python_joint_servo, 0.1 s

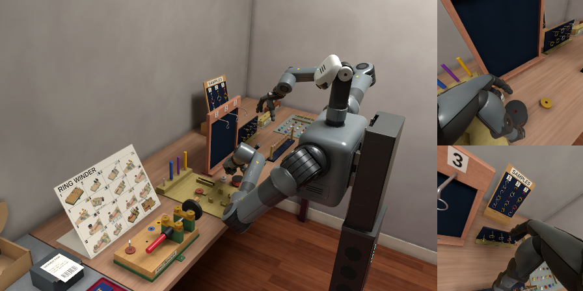R joints 72 117 -85 104 -97 46 -137, 501 -501 215, 1 1 -100, 86 -50 1, 96, tips 17 -11 122, 29 104 124, 6 105 125, -13 40 67. L joints 35 18 -64 106 16 -69 75, 468 -153 57, -15 -35 -93, -97 24 6, 50, tips 17 -1 123, 28 -92 125, 6 -44 74, -13 -40 67. Torso joints 655. Base. Camera -242 1338 1069, 42 -78 -47, -87 -50 4
right.servo_j([1.259, 2.034, -1.481, 1.811, -1.700, 0.797, -2.384])
right.gripper.move(0.096)
right.move_thumb(0.017, -0.011, 0.122)
right.move_index(0.029, 0.104, 0.124)
right.move_middle(0.006, 0.105, 0.125)
right.move_ring(-0.013, 0.040, 0.067)
left.servo_j([0.602, 0.312, -1.115, 1.848, 0.273, -1.203, 1.307])
left.gripper.move(0.050)
left.move_thumb(0.017, -0.001, 0.123)
left.move_index(0.028, -0.092, 0.125)
left.move_middle(0.006, -0.044, 0.074)
left.move_ring(-0.013, -0.040, 0.067)
torso.move(0.655)
base.move(0.000, 0.000, 0.000)

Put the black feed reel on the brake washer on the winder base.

right.move_thumb(0.017, -0.010, 0.122)
right.move_ring(-0.013, 0.040, 0.066)
left.servo_j([0.601, 0.312, -1.115, 1.844, 0.272, -1.198, 1.306])
left.gripper.move(0.051)
left.move_index(0.027, -0.092, 0.125)
left.move_middle(0.006, -0.045, 0.075)
